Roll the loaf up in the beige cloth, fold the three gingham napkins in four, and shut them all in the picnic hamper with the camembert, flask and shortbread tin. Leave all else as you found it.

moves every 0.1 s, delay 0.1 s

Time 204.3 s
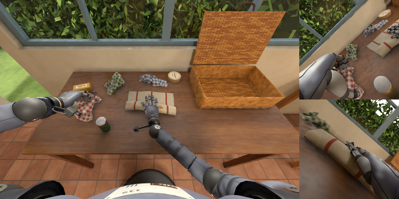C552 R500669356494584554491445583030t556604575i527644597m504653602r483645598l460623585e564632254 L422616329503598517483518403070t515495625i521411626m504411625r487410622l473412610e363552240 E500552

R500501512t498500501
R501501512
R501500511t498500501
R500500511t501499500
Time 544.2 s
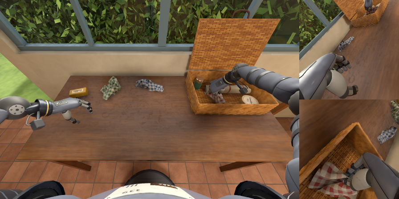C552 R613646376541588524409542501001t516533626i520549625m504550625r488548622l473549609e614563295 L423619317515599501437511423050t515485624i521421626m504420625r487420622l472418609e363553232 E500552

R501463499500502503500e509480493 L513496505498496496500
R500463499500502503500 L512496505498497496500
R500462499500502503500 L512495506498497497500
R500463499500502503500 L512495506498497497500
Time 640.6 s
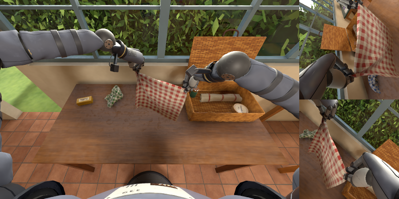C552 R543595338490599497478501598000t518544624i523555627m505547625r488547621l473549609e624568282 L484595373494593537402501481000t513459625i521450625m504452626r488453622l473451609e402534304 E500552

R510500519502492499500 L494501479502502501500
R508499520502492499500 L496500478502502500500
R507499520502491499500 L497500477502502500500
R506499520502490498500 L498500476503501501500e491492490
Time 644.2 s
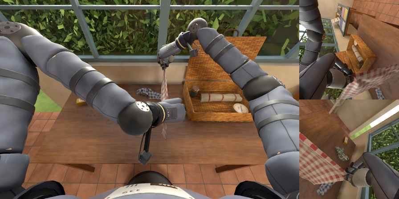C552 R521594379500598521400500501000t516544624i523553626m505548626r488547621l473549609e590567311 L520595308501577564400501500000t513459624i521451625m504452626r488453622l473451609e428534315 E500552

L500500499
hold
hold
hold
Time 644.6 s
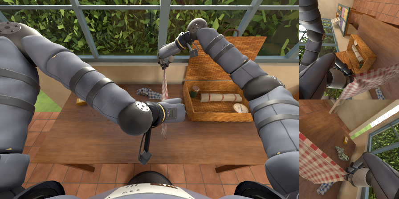C552 R521594379500598521400500501000t516544624i523553626m505548626r488547621l473549609e590567311 L520595308501577564400501500000t513459624i521451625m504452626r488453622l473451609e428534315 E500552

hold
hold
hold
hold
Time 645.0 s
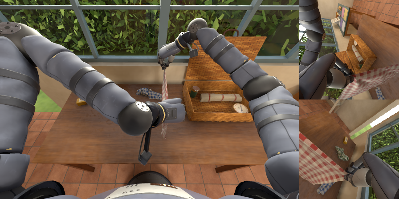C552 R521594379500598521400500501000t516544624i523553626m505548626r488547621l473549609e590567311 L520595308501577564400501500000t513459624i521451625m504452626r488453622l473451609e428534315 E500552

hold
R500502500 L500501499
R500507500e501505500 L500507499e502504500
R500515500e501513500 L500515499e502512500
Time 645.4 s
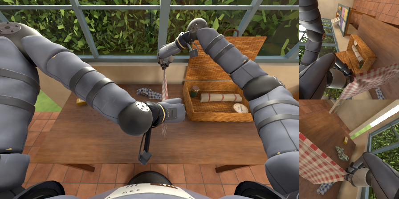C552 R521594379500598521400500501000t516544624i523553626m505548626r488547621l473549609e590567311 L520595308501577564400501500000t513459624i521451625m504452626r488453622l473451609e428534315 E500552

R500522500e500520500 L500521500e501520500
R500524501e500522500 L500524500e501523501
R500522501e500521500 L500522500e501522500
R500521500e500521500 L500521500e501521500
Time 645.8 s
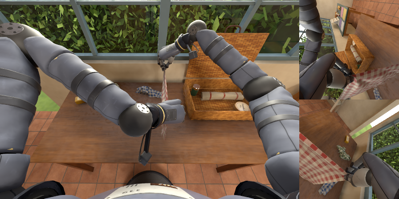C552 R521596379500598521400500501000t516544624i523553626m505548626r488547621l473549609e590567310 L520596308501577564400501500000t513459624i521451625m504452626r488453622l473451609e429534315 E500552

R500519499e500520500 L500519499e500520500
R500518499e500519500 L500519499e500519500
R500519500e500519500 L500519499e501519500
R500519500e500519500 L500518500e500519500
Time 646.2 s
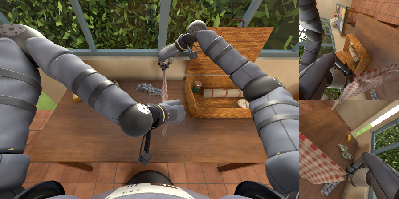C552 R521596379500598521400500501000t516544624i523553626m505548626r488547621l473549609e590567310 L520597308501577564400501500000t513459624i521451625m504452626r488453622l473451609e429535315 E500552

R500519500e500519500 L500518500e500519500
R500516500e500517501 L500516499e500516499
R500510500e499513501 L500510499e499511498
hold
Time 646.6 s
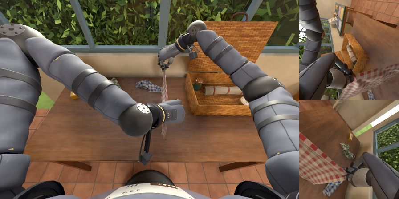C552 R521596379500598521400500501000t516544624i523553626m505548626r488547621l473549609e590567310 L520596308501577564400501500000t513459624i521451625m504452626r488453622l473451609e429534315 E500552

hold
hold
hold
hold
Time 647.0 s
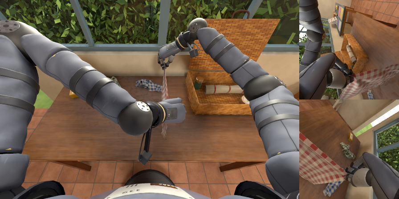C552 R521594379500598521400500501000t516544624i523553626m505548626r488547621l473549609e590566311 L521595308501577564400501501000t513459624i521451625m504452626r488453622l473451609e428533315 E500552

hold
hold
hold
R498501500 L498501499
R496502500 L496502500498500501500
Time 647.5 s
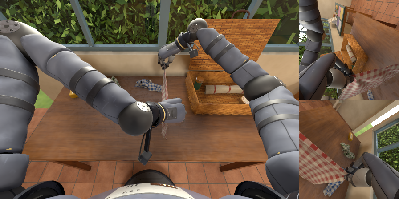C552 R521594379500598521400500501000t516544624i523553626m505548626r488547621l473549609e590567311 L520595308501577564400501500000t513459624i521451625m504452626r488453622l473451609e428533315 E500552

R491506500501500500500 L491505500495500501500
R486510499 L487508500492500500500
R481513499501500500500 L483510500490500500500
R480514499 L481511501489500500500
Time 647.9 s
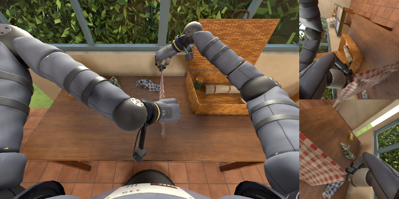C552 R516597379500598522400500501000t516544624i523553626m505548626r488547621l473549609e588568311 L516598308500582557400500500000t513459624i521451625m504452626r488453622l473451609e423534314 E500552

R480514499502499500500 L481512501488500500500
R480514499 L482512501488500500500
R481513499502500500500 L482512501489500500500
R481514499 L481512500489500500500
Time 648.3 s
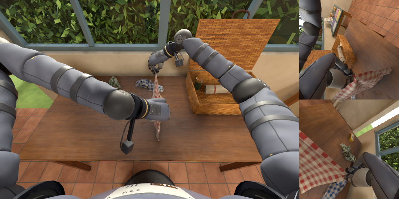C552 R508603378500597524400500500000t516544624i523553626m505548625r488547621l473549609e584571312 L508603308500591543400500501000t513459624i521451625m504452626r488453622l473451609e411537310 E500552

R480514499 L481512500489500500500
R480514499501500501500 L482512501490500501500
R481514500 L482513500492500501500e486497490
R483515500501500502500 L482514499495500502500e486500491
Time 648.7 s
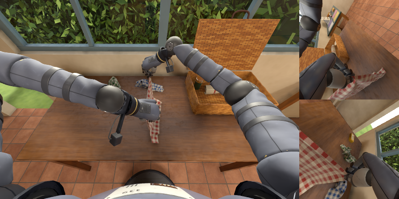C552 R499609378500597525400499501000t516544624i523553626m505548625r488547621l473549609e579574313 L500609307500596529400500501000t513459624i521451625m504452626r488453622l473451609e402538305 E500552

R483515500 L481515499e487505491
R482515499501500502500 L481515499499499502500e486507491
R481515499500500502500 L481515499499500502500
R481516500500500502500 L481516498499500502500
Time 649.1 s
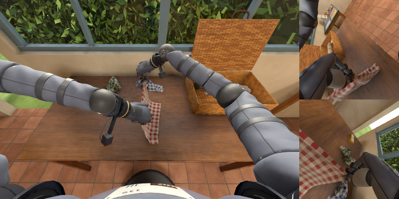C552 R492616378497597526400497501000t516544624i523552626m505548625r488547621l473549609e573577313 L492615307497597525400497500000t512459624i521451625m504452626r488453622l473451609e395539300 E500552

R482515500 L481516499499500502500
R482515499501500502500 L481516499499500502500
R482515500500500502500 L481515499499500502500
R482515500500500502500e486504500 L481515498499500503500
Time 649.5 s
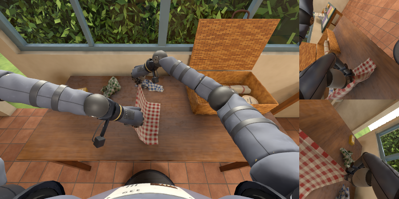C552 R483623377495596526400494501000t516544624i523552626m505548625r488547621l473549609e567581313 L484622307495597524400495501000t512459624i521451625m504452626r488453622l473451609e389542296 E500552

R482515499501499502500 L481516498
R482515500501500502500 L481516499499499502500
R482515500500500502500 L481516499499499502500
R482515500500500502500 L481516499499500502500e487514486
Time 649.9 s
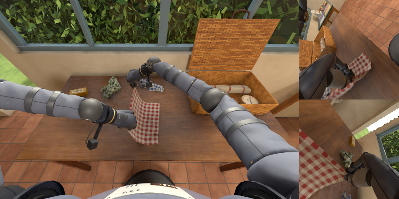C552 R475629377492596526400492501000t516544624i523552626m505548625r488547621l473549609e561583312 L475628307492597523400492500000t512459624i521451625m504452626r488453622l473451609e384544291 E500552

R482515500501500502500 L481516499500500502500e485516484
R481515499501500502500 L480516499499500503500e486516484
R481515499500500502500e481502498 L480515499e488515484
R482515500500500502500e481498499 L481515499499500502500e489514484
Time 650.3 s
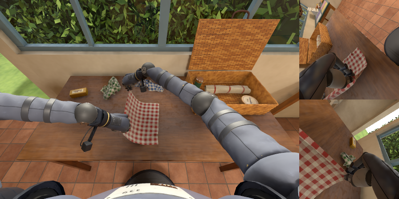C552 R467636377489596526401489500000t516544624i523552626m505547625r488547621l473549609e553586311 L467636306489597522401489501000t512459624i521451625m504452626r488453622l473451609e379551285 E500552

R484513500e482496500 L483514499500500502500
R486512500500500502500e484497499 L484513499499500502500
R490508500e488498499 L489509499
R495504500e494498499 L495505499
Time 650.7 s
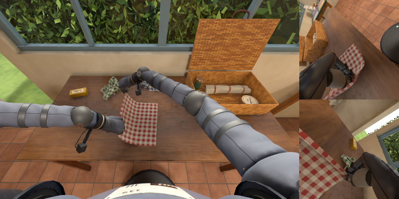C552 R460642377487596525401486500000t516544624i523552626m505547625r488547621l473549609e545585311 L460641306487597521401487501000t512459624i521451625m504452626r488453622l473451609e375554279 E500552

L498502499500500501500
R501500501501500500500
hold
hold
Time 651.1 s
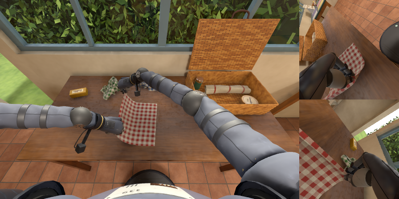C552 R459642377486596526401486500000t516544624i523552626m505547625r488547621l473549609e543584311 L459642306487597521401486501000t512459624i521451625m504452626r488453622l473451609e374554278 E500552

hold
R502500500 L502500499
R505500500 L504500499
R511499499499500501500e513498504 L509499498499499501500
R516498499498500501500e518499503 L514498497
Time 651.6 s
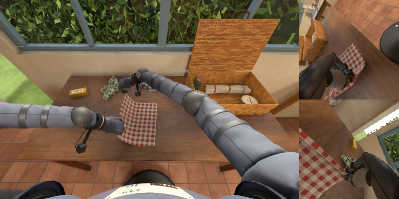C552 R460642376486596526401486500000t516544624i523552626m505547625r488547621l473549609e544584311 L460642306486597521401486501000t512459624i521451625m504452626r488453622l473451609e375555279 E500552

R520498499498500501500e521502502 L518498498498500502500
R521498499498499502500 L520498497498500502500
R522498499498499502500 L520498497498500502500
R522499498498500501500 L519499497
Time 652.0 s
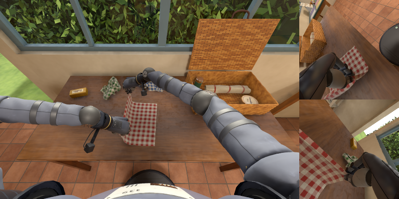C552 R468642376484596523401484500000t516544624i523552626m505547625r488547621l473549609e552585311 L467641305484597519401484501000t512459624i521451625m504452626r488453622l473451609e379556286 E500552

R521501498498500502500 L519502497499499502500
R520503498498500502500 L519505497499499503500
R520506498498499502500 L519507497499499503500
R521507499499499503500 L518508498499500503500
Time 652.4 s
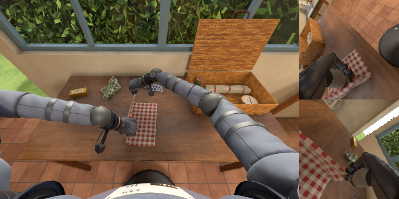C552 R476642375482596521402481500000t516544624i523552626m505547625r488547621l473549609e561587311 L475643304481597517402480501000t512459624i521451625m504452626r488453622l473451609e386559294 E500552

R521508499499500503500 L518508498499500503500
R520508499499500503500 L518508497499499502500
R520509498499500503500 L518508497499499502500
R520508499499500503500 L518509497499500503500
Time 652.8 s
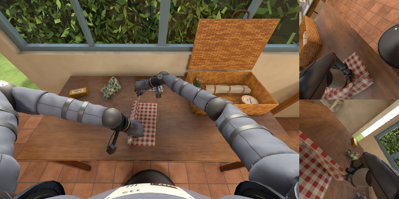C552 R484646374477596519403477500000t516544624i523552626m505547625r488547621l473549609e567591308 L482646304477596516403477500000t512458624i521451625m504452626r488453622l473451609e395563300 E500552

R520508499499500503500e513505495 L518509497499500503500
R520509499499499503500 L518509498499499503500
R519510499499499503500 L517510498499499503500
R518511499499500503500 L516511497499500503500
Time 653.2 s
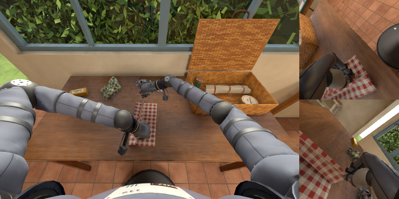C552 R491649373474595518404473500000t516544624i523552626m505547625r488547621l473549609e573594306 L488650303473595515404473501000t512458624i521451625m504452626r488453622l473451609e404567306 E500552

R517512499499500503500 L515512498499500503500
R517513498499500503500 L515513498499499503500e523507509
R517513499499500503500 L515513498499499503500e522507508
R517513499499499503500 L515513498499499503500
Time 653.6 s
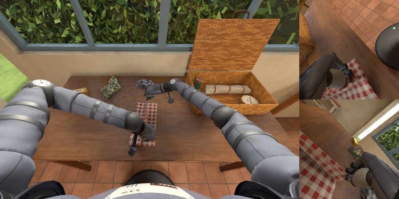C552 R499655373469594516405469501000t516544624i523552626m505547625r488547621l473549609e575598303 L495656303468594513405468501000t512458624i521451625m504451626r488453622l473451609e414571310 E500552

R516513499499499504500 L515513498499499503500
R516514499499500504500 L514514498499500503500
R516514499499500503500 L514514498499500503500
R515514499499499503500 L513514498500499503500
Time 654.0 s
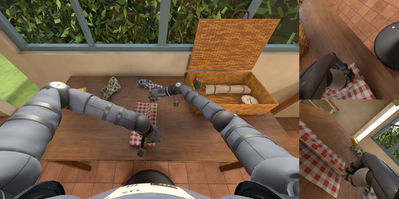C552 R506661372464592515407464501000t516544624i523552626m505547625r488547621l473549609e575601300 L500662302464592511407463501000t512458624i521451625m504451626r488453622l473451609e423575312 E500552

R513515499500500503500 L511514498500499503500
R509514499500500503500 L509513498500500503500
R506509500 L506509498
R503504500500500501500 L504504498
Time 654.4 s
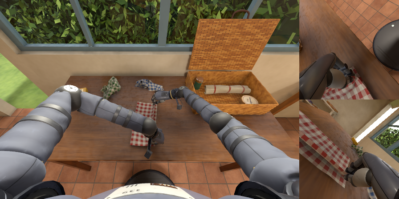C552 R510667372461591514408460500000t516544624i523552626m505547625r488547621l473549609e573603299 L504667302460591511409459501000t512458624i521451625m504451626r488453622l473451609e430579312 E500552

L502502499
hold
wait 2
R501499500t501514494i497489496m500497498r499502500l499502500 L501499499t504484494i499507497m500505497r499498500l499498500
R501498500t500501498i498500499m499507500r499511501l499507501 L502498499t504497498i500496500m500495499r499489501l499493501
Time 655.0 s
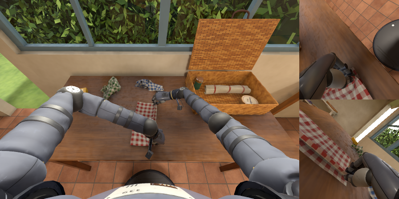C552 R511668372460590514409459501000t516544624i523552626m505547625r488547621l473549609e572603299 L505668302459591511409459501000t512458624i521451625m504451626r488453622l473451609e431580312 E500552

R502498500t499486500i499512500m499514500r500515501l498518501 Lt503512500i500485502m500486500r499481500l499482501
R502498500t499481500i500512499m500518500r500516500l500518500 L502498499t503517500i500480501m500484500l500480500
R501498500t499482500i500516499m500513499r501509499l501512499 L502498499t503517500i500481498m500486499r501492499l501486499
R501498500t500491500i500510499m500510500r500509500l501507499 L502498500t500509500i500490498m500491499r501493500l501493499
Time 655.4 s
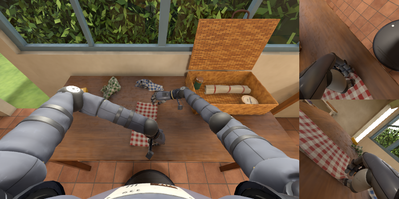C552 R511668372460590514409459500018t515529624i521562626m504563625r487563622l471567610e572603299 L505667301459591511409459501019t515471624i521436626m504437626r487435622l472432610e432580312 E500552

Li500497500
R501499499i500501500m500503501r500504500 L501499501
Rt500501500 L501499500t500499500r500499500
Ri500499500
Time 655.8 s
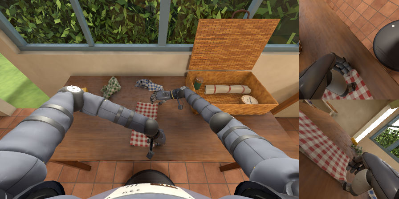C552 R512667372460590514409459500031t515524624i521570626m504570625r487570622l472572609e573603299 L506667301460591511409459501031t515477624i521430626m504430625r488430622l472428609e432580312 E500552

R500500500
hold
Rt500495500i500504500m500504500r500504500l500505500 Lt500505500i500496499m500496500r500495500l500495500
R500499500t500487500i500513500m500512500r500512500l500513500 L500499500t500513500i500487499m500487500r500488500l500487500
R501497500t500479500i500521500m500520500r500518500l501516500 L501497500t500521501i500480500m500482501r500480500l501483500
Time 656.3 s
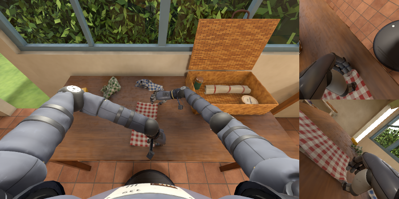C552 R512667372460590514409459500035t515522624i521572625m504572625r488573622l472575609e573603299 L506667301460591511409459501035t515478624i521428625m504428625r488427622l472425609e432580312 E500552

R503493500t500475500i500525500m500523500r500524500l501518497 L503493500t500525500i500475500m500479501r500482501l501481497
R505489499t501481501i500520500m500520500l501514496 L505489500t500519500i500484501m500480500r500480500l500486495
R506486499t500486499r500512499l500510496 L506486500t500512499r500487499l500491496
R506485499t500495499r500506500l499506497e516495499 L505484500500499500500i500496500l499493497
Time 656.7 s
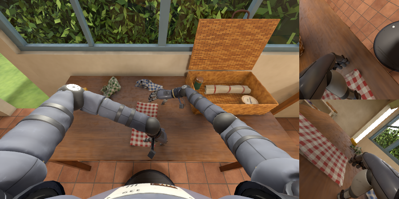C552 R513664372460591514409460500091t515495625i521601626m504599626r487598622l473597606e576603298 L507663302460591511409459501089t515505625i521401626m504402626r488402623l473404607e433579313 E500552

R506485499499502500500 L502484501500498499500
R506484497498504499500r500501500 L497485503499496497500
R506484495496506497500 L491485504499493495500
R505484493495509496500 L486485505499491493500e471492496
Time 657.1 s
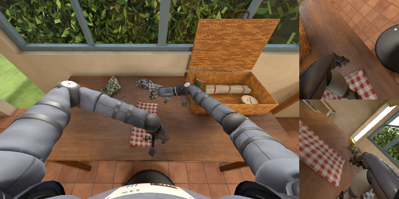C552 R516657371462591514408461505095t515492624i521602625m504602626r487602622l473598606e584601297 L507657302462592509408462497095t515508624i521398626m504398625r488398621l472398604e431576314 E500552

R505484492494511495500 L483485506499490492500
R506484491494511495500 L482485507498489492500
R506484491495511496500 L482485507498489492500
R505485491495511497500 L483485507498490492500
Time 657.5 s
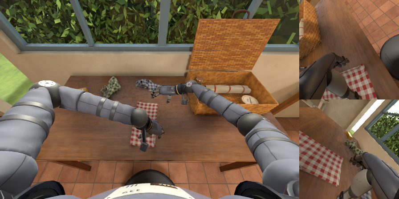C552 R519650367471595511408469522095t515492624i521602625m504602626r487602622l473598606e595597294 L501650305472596502405473483095t515508624i521398626m504398625r488398621l472398604e417573311 E500552

R504488490494511498500e519484497 L482486506499490492500
R502492489494511499500 L483487507499489492500
R501497488494512500500 L484491509498489492500
R500499488495512501500 L485494511498489493500
